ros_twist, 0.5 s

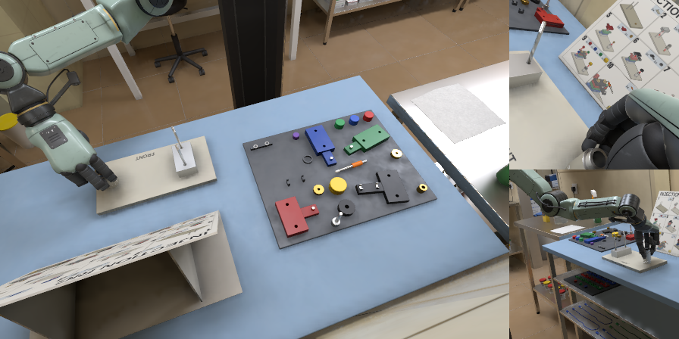R 690 -204 65, 0 0 -100, 63 78 0, 24, tips 18 34 148, 31 78 150, 8 77 149, -13 48 73. Base. Camera 936 246 600, -51 -14 -85, -20 98 -4

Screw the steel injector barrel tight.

twist: {linear: {x: 0.000, y: 0.001, z: 0.000}, angular: {x: 0.00, y: 0.00, z: -1.23}}
gripper: {position: 0.009}
thumb: {thumb_x: 0.002, thumb_y: 0.010, thumb_z: -0.004}
index: {index_x: -0.001, index_y: -0.005, index_z: -0.001}
middle: {middle_x: -0.001, middle_y: -0.002, middle_z: 0.000}
ring: {ring_x: 0.000, ring_y: 0.003, ring_z: -0.008}
cmd_vel: {linear: {x: 0.000, y: 0.000}, angular: {z: 0.000}}
